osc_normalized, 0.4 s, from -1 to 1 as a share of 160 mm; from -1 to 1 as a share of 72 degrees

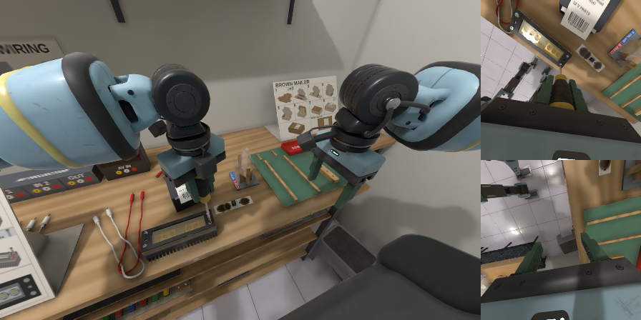R 350 -301 191, -1 0 -100, 100 0 -1, 75. L 440 -36 194, -1 0 -100, 42 -91 0, 29. Base. Head -21 39. Camera 193 -31 472, 72 -28 -63, -36 -93 0

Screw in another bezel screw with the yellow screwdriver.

[0.000, 0.000, 0.000, 0.000, 0.000, 0.000, -0.36, -0.005, -0.010, -0.004, 0.000, -0.004, -0.645, 1.00, 0.000, 0.000, 0.000, 0.000, 0.000]
